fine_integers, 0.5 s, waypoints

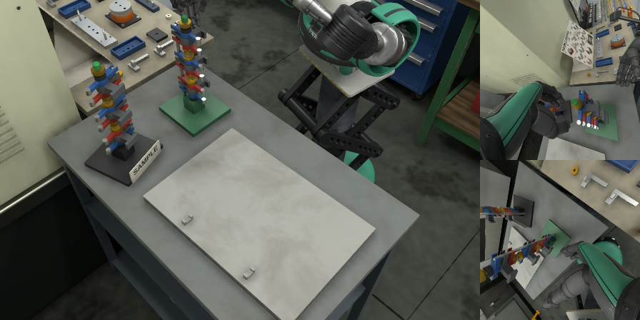R 404 -236 247, -2 99 -17, 40 -14 -90, 96, tips 15 -12 123, 21 106 124, 4 106 125, -13 107 122, -28 104 102. L 496 -54 403, 0 0 -100, -76 65 0, 36, tips 15 -21 124, 24 -72 125, 6 -72 126, -10 -41 66, -22 -40 59. Base. Camera 918 925 1079, -31 -55 -77, -86 50 -1
40365,-23621,24703,-17064,-3738,-2880,9600,1504,-1198,12309,2109,10566,12423,396,10621,12529,-1253,10672,12161,-2816,10439,10221,49635,-5364,40282,-13073,28565,-51,3624,1523,-2094,12418,2390,-7219,12535,605,-7216,12551,-964,-4060,6613,-2170,-3955,5939,0,0,0

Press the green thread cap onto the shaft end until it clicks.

40367,-23555,24702,-17070,-3739,-2881,9600,1493,-1193,12310,2112,10562,12425,393,10616,12531,-1256,10666,12164,-2816,10434,10224,48408,-358,41187,-13076,28588,-7,3585,1523,-2109,12419,2389,-7149,12537,602,-7207,12550,-963,-4052,6540,-2157,-3955,5945,-11,-2,-3
